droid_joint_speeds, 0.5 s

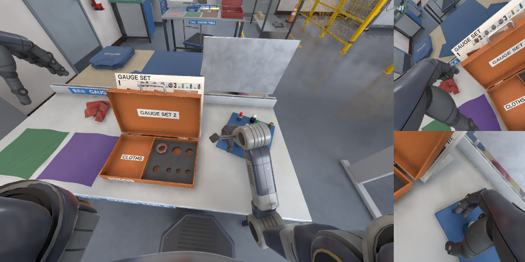R joints -5 17 -14 117 -2 -97 10, 450 -95 91, 0 0 -100, 99 16 0, 55, tips 15 12 124, 24 81 126, 6 82 125, -10 40 66, -21 39 59. L joints 89 99 -38 98 99 -104 15, 368 399 413, 0 0 -100, -100 0 0, 96, tips 15 12 123, 21 -106 124, 4 -106 125, -13 -107 122, -28 -104 102. Torso joints 551. Base. Head 5 52. Camera 107 8 606, 61 5 -79, 9 -100 0

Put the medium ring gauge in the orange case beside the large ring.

[0.25, 0.08, 0.19, -0.33, 0.12, 0.27, -0.24, 0.43, 0.000, 0.000, 0.000, 0.000, 0.000, 0.000, 0.000, 0.000, 0.000, 0.000, 0.000, 0.000, 0.000, 0.000, 0.000, 0.00, 0.00, 0.00, 0.00, 0.00, 0.00, 0.00, 0.00, 0.000, 0.000, 0.000, 0.000, 0.000, 0.000, 0.000, 0.000, 0.000, 0.000, 0.000, 0.000, 0.000, 0.000, 0.000, 0.000, 0.000, 0.000, 0.000, 0.00, 0.00]
